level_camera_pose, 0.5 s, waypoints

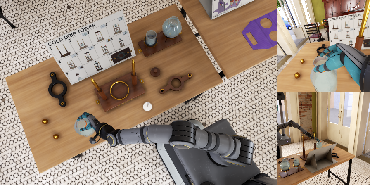R -275 1042 99, -79 59 -18, -23 -1 97, 39, tips 14 14 107, 21 63 106, 1 69 106. Base. Camera 1210, 0 97 24, 100 0 0
R431761275421559482477499597039t500500500i500500500m500500500 B500500500

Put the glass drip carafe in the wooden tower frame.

R470749302422557526528495596024t501521496i499492499m502488497
